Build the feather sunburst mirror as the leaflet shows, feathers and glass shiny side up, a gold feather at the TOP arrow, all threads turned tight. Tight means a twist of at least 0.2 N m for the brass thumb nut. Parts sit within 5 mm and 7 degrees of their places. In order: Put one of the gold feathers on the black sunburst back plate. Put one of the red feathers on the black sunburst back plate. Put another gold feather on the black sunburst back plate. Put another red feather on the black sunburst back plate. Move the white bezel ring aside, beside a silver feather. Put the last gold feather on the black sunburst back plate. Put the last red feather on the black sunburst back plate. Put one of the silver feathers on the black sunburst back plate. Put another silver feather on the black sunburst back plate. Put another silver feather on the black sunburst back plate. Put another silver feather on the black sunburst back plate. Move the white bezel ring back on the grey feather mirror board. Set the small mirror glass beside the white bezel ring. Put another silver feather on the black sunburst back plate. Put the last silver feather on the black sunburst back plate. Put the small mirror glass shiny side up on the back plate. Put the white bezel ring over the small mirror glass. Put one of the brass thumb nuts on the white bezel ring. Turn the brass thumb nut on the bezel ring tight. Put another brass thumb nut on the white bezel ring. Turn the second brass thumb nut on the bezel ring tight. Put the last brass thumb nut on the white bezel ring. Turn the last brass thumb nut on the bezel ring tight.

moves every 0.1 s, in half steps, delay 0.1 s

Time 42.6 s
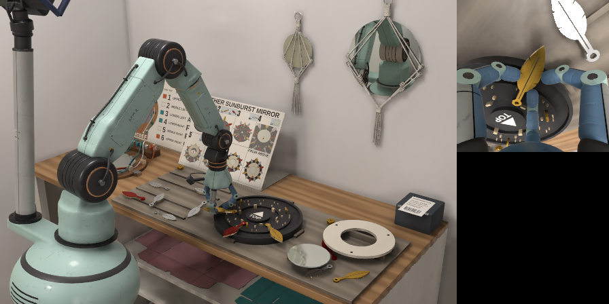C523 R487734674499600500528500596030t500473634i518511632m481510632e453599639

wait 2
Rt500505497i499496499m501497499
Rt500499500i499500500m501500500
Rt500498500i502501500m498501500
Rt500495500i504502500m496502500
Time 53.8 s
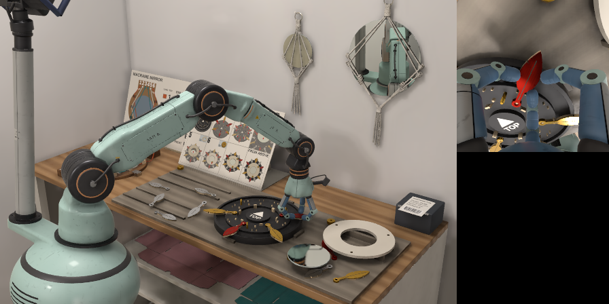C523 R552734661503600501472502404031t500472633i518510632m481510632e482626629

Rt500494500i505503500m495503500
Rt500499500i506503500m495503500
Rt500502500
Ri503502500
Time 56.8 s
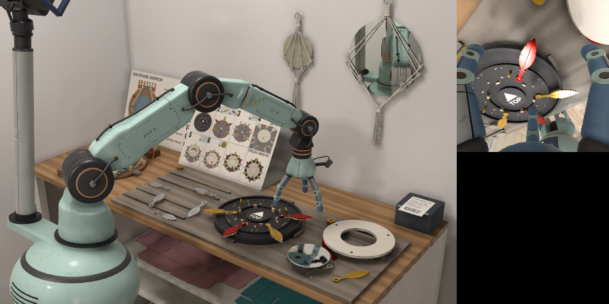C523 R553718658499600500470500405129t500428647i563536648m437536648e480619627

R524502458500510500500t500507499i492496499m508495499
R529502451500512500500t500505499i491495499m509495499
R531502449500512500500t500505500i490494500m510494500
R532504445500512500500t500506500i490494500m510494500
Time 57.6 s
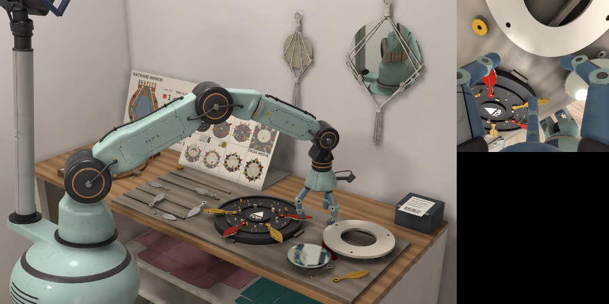C523 R567719635500600500453500412086t500444647i542524647m458524647e488625615

R534504444500514500500t500508500i498499500
R532504445498514500500t500498500i497499500m503498500
R532504443498514498500t500502500i492495499m508495499
R531506447500514498500t500502500i498499500m502499500
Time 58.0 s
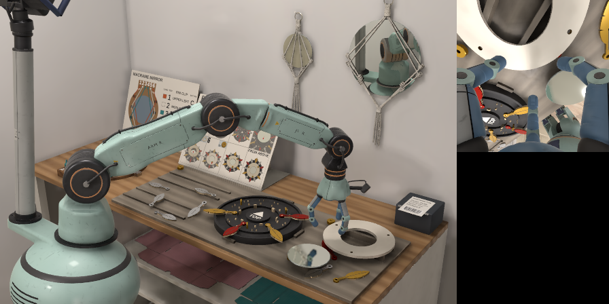C523 R574720623500600500443500418078t500448647i539522646m461522646e492631609

R529510451500516500500t500508499i495497499m505497499
R525516460500510500500t500501500i502501500m498501500
R518524471t500502500i504502500m496502500
R510526484
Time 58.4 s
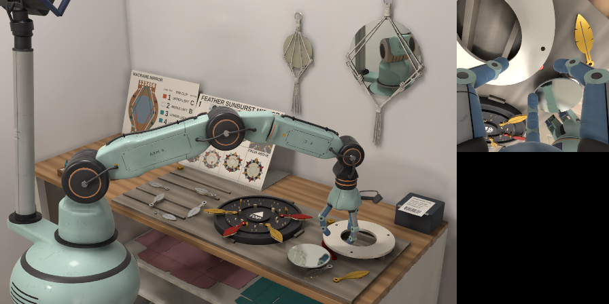C523 R579723614500600500438500422072t500453646i537521646m463521646e496639604

R503522493
R502512498
hold
hold
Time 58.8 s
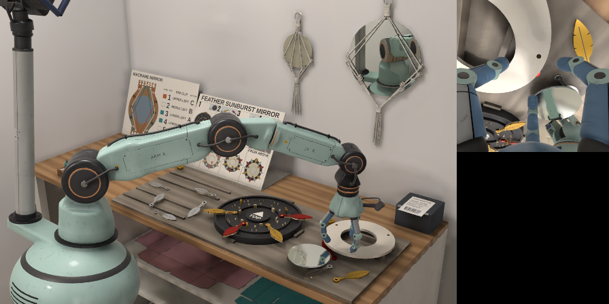C523 R580726613500600500438500422076t500454647i540523646m460523646e496641604

hold
R500510502
R503520504
R505526505
R505526503500500498500
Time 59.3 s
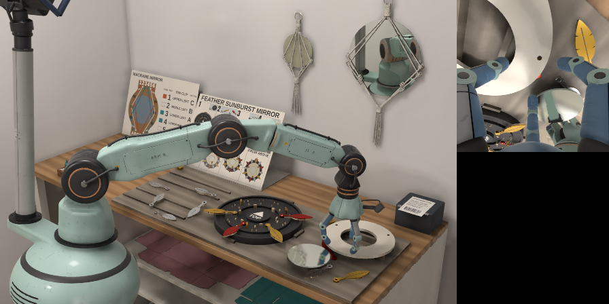C523 R580729613500600500438500422076t500454647i540523646m460523646e497644604

R502524502
R500518500
R500510500
hold
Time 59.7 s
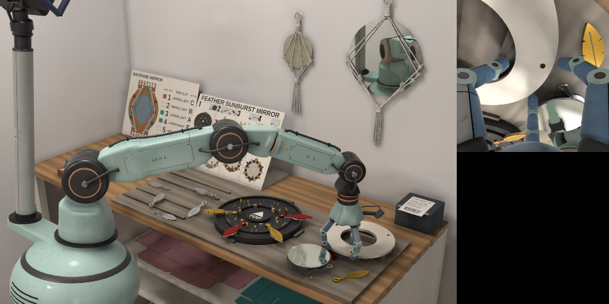C523 R581733614501600500438501422076t500454646i540523646m460523646e497646604

hold
Rt500505500i496498500m504498500
hold
hold
Rt500505500i496498500m504498500
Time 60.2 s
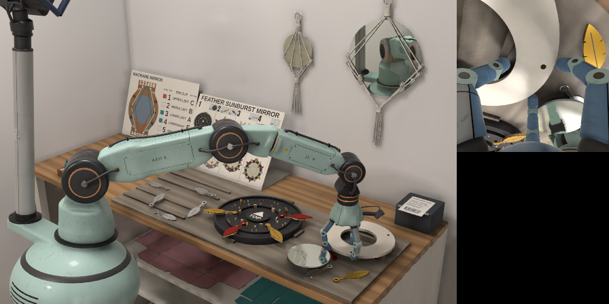C523 R581733614501600500438501422070t500457646i537521646m463522646e497646604

R498504498t500505500i496498500
Rt500505500i496498500m504498500
Rt500505500i496498500m499500500
Rt500499500i500499500
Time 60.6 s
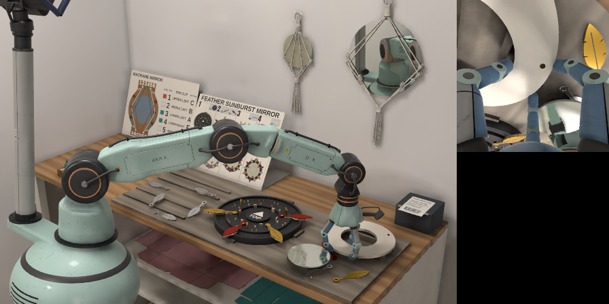C523 R581734614501600500438501422063t500461647i533520646m465521646e497646604

Rt500503499i497497499m504497499
Rt500507498i492494498m509494498
Rt500510498i489493497m513493497
Rm510494498
hold
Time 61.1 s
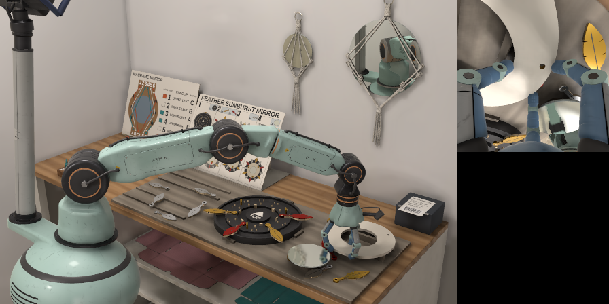C523 R581734614501600500438500422059t500462646i531519646m469519646e497646604

Rm507493498
Ri492493498
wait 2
R498474500
R495450505
R478438517500496500500
R464440528500492500500t500510498i493492498m506493499
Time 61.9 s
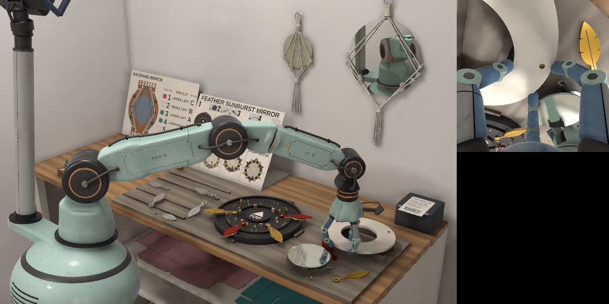C523 R580727614501600500438500422059t500461647i531519646m468519646e495638605

R471460522500478500500
R484486512500464502500
R491498507500460502500
R491498507500460500500
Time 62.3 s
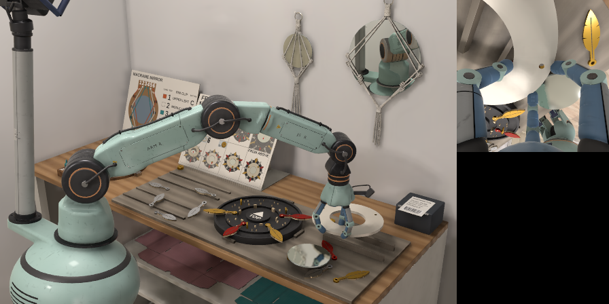C523 R574721619500600500455500411059t500461647i531518646m468518646e492630607

R484498512500458500500i494492498m506493498
R478498517500458500500
R475498520500460500500
R473498520500460500500
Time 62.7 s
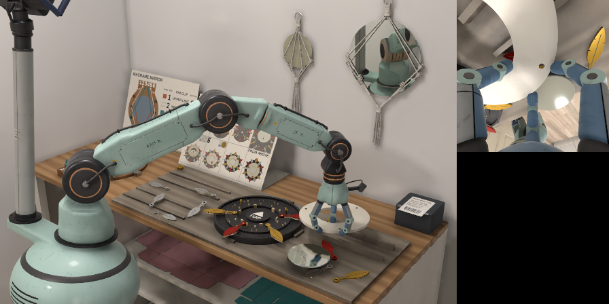C523 R570720622501600499485499401059t500460647i531518646m468518646e489624610

R473500520500460502500
R473500522502458502500
R471500522502458500500
R471498522500460500500
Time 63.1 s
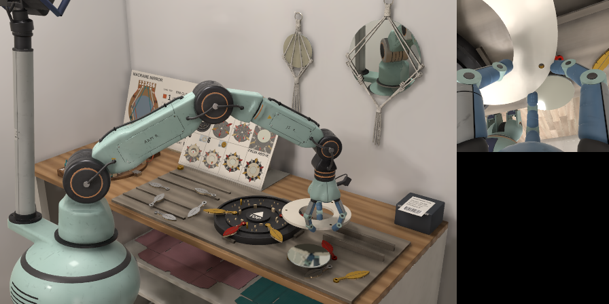C523 R564720626501600500517500401059t500460647i531518646m468518646e486619612

R471498520500460502500i495492498m505493498
R473498522500460500500
R473500522500460500500
R471498522500458502500
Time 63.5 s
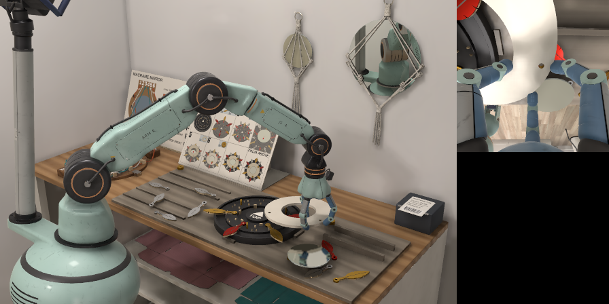C523 R558720631502600500546499411059t500460647i531517646m468518646e482614615

R471500520500460502500
R473500522500460500500
R471500522500460502500t500511497m503493498
R471498522500458502500
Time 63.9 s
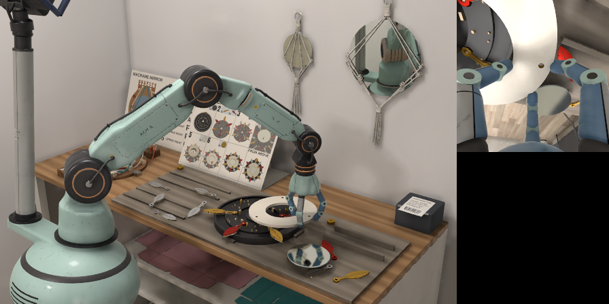C523 R551720636501600499572499430059t500460647i532517646m468517646e479611618

R473498522500458500500
R471500520500460502500
R471500520500460502500
R473500522500458502500
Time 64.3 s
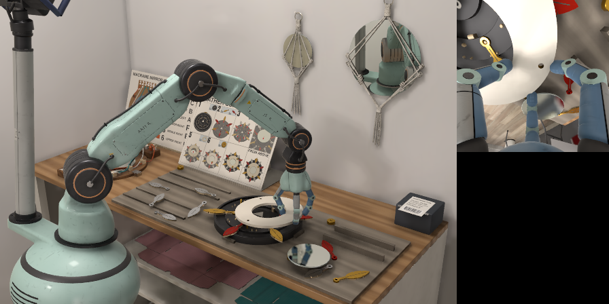C523 R545720641501600500590499456059t500460647i531517646m468517646e475608620

R473498522498460502500
R471498522498460502500
R471500522500460500500
R471500520500458500500
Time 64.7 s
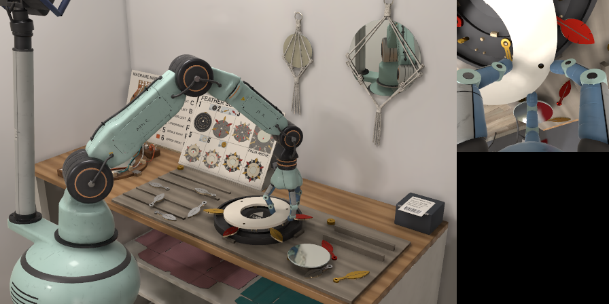C523 R539720646501600499599499486059t500460647i531517646m468517646e472605622

R471498520500458502500
R473498522500460502500
R473500522498460502500
R471500522498458502500
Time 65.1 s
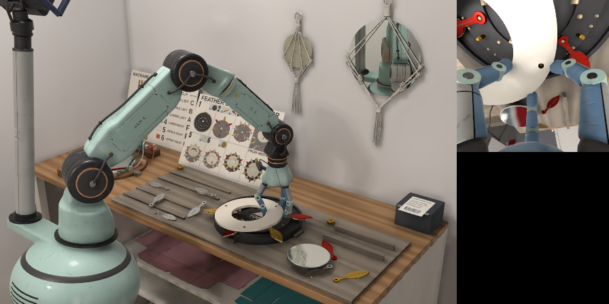C523 R532720650502600499598499518059t500460647i531517646m468517646e468603625

R471500520500460502500
R471500522500460502500
R473498522498460502500
R471498522498458502500
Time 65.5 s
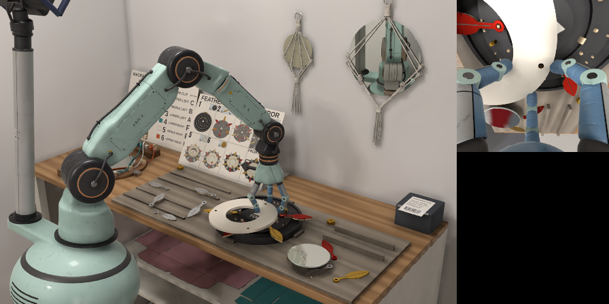C523 R526720655501600499588499548059t500460647i531517646m468517646e465601627

R471498520498458500500
R471500520498458500500
R473500522500460502500
R473500522500460502500
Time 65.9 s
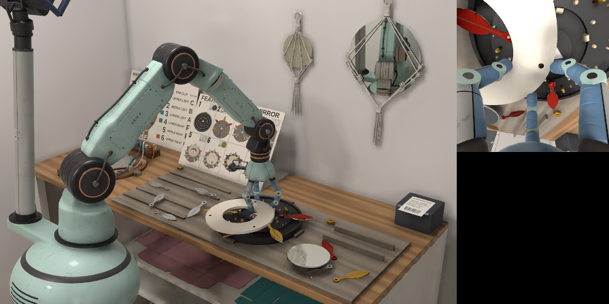C523 R520720660502600498568500573059t500460647i531517646m468517646e462599629

R473500522498460502500
R471498522498460502500
R471498522498458502500
R471500520498458500500
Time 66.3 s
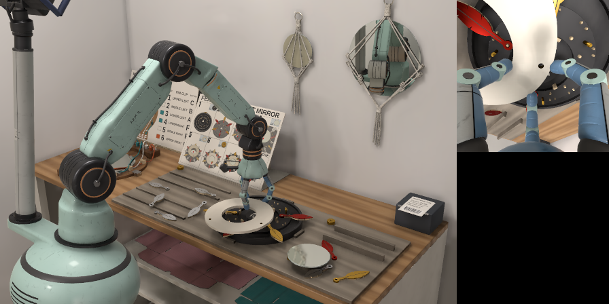C523 R513720665501600498542501591059t500460647i531517646m468517646e459598631

R473500522498460500500
R473498522500460502500
R471500522500458502500
R471500520498458500500
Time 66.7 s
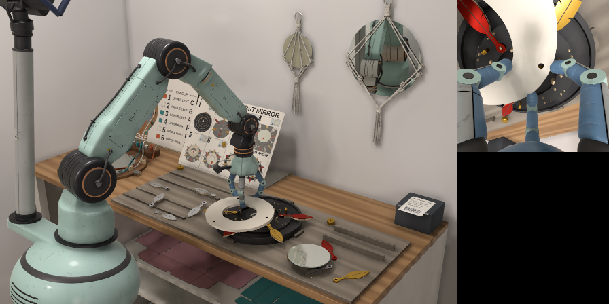C523 R507720670502600499512501599059t500460647i531517646m468517646e456596633

R471500520498460500500
R473500522498460502500
R473500522498460502500
R473498520498460500500
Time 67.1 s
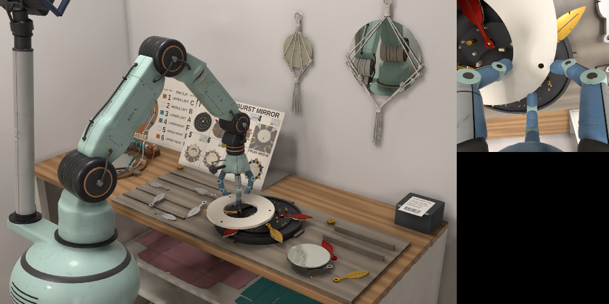C523 R501720674502600498480502598059t500460647i531517646m468517646e453596635

R471498522498458500500
R473498522498458500500
R473500522498460502500
R471500522498460502500
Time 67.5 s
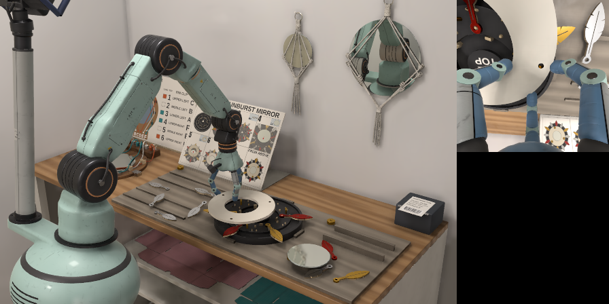C523 R495720679502600498450503587059t500460647i531517646m468517646e450595637

R471500522500460500500
R473498520500460500500m503494499
R471498520498458500500
R473500520498458500500
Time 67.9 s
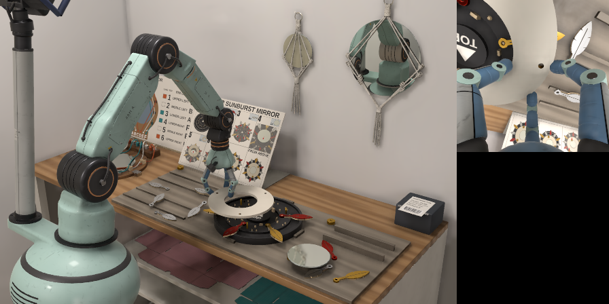C523 R488720684502600498426503567059t500460647i531517646m468517646e447595639

R471500522498458502500
R471500522498460502500
R473500522498460500500
R473500522498460500500
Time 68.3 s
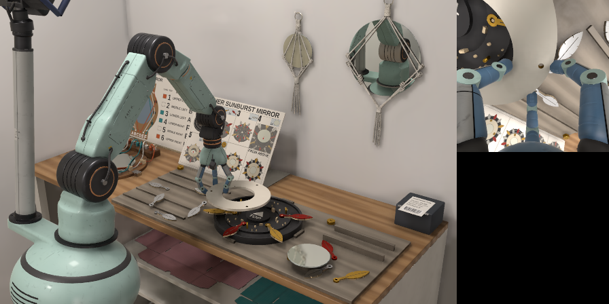C523 R482720689502600497408503540059t500460647i531517646m468517646e444595641

R473498522500460500500
R473498520500458500500
R471500520498460500500
R473500520498462500500
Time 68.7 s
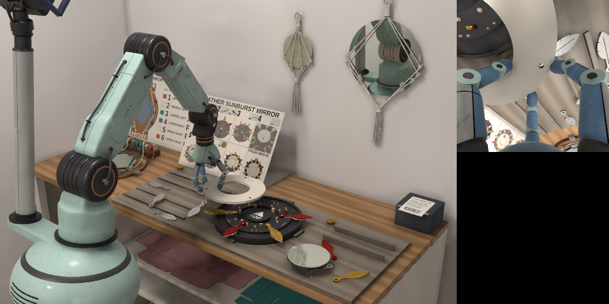C523 R476720693503600497401503510059t500460647i531517646m468517646e442595643

R484500512500476500500
hold
R500498500
hold
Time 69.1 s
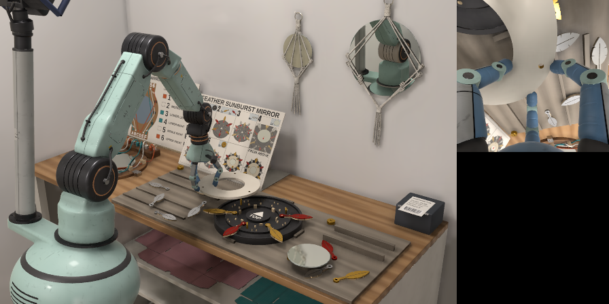C523 R473720696503600497400503495059t500460647i531517646m468517646e441595644

hold
R500500500500500500500
R495500505500490500500
R482500515498474500500
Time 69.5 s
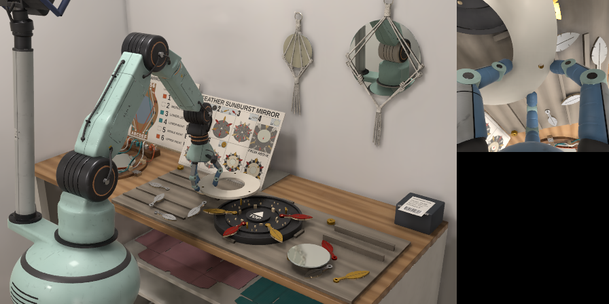C523 R472720696503600498400502492059t500460647i531517646m468517646e441595644

R473500520498462500500
R471498522498460500500
R473498522500458500500
R477500520500458500500
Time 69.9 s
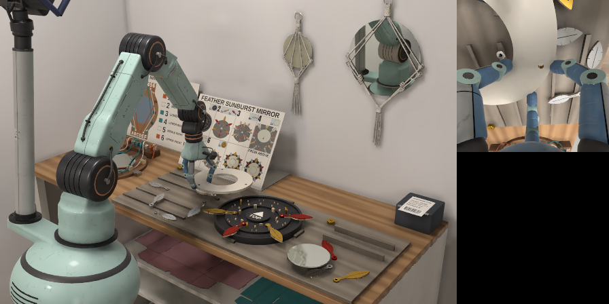C523 R466720701503600497407502463059t500460647i531517646m468517646e438596646

R480500515498458502500
R483500510498460502500
R487502508500460500500
R491502507500460500500
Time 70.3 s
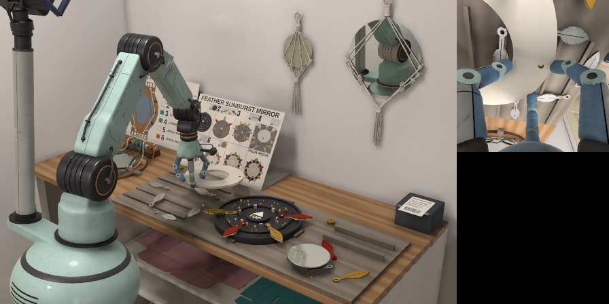C523 R462720704503600497423500436059t500460647i531517646m468517646e436596648

R484512512498466500500
R469530525500478500500
R468544527500490500500
R484548512500498500500
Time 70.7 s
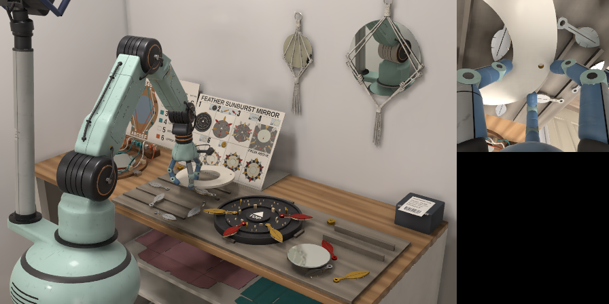C523 R457726708503600496436499423059t500460647i531517646m467517646e435600653

R496536503
R500516498
R500502498502500500500
R500498500
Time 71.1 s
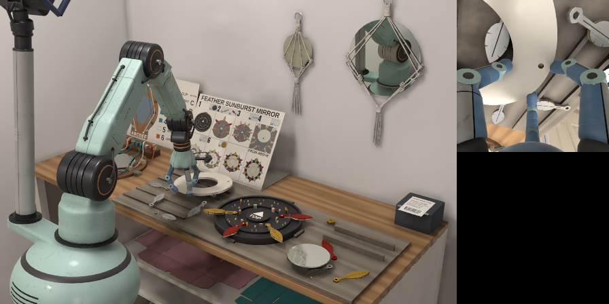C523 R456731708503600497436499423059t500460647i531517646m467517646e436603655

hold
R500504498502498498500
R497510496505498495500
R495514497506498497500
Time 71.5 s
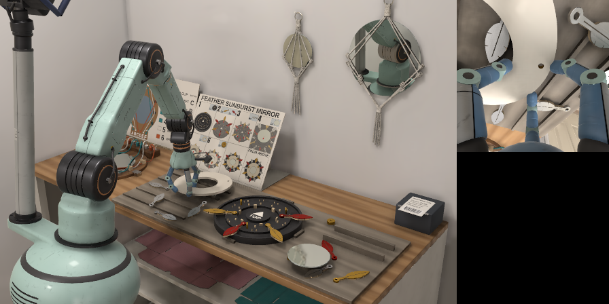C523 R456732708505600499437502422059t500460647i531517646m467517646e436603655

R498512498504498497500
R502512498
R500512498
R500508500
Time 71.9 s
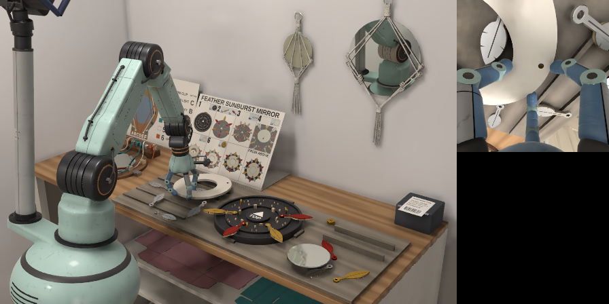C523 R456735707505600500438503422059t500460647i531517646m467517646e436604656

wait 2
R500500500
hold
R500500500500500500500t500506499i498496500m502497500
Rt500499500i499500500m501500500
Rt500498500i502501500m498501500
Rt500497500i502501500m497501500
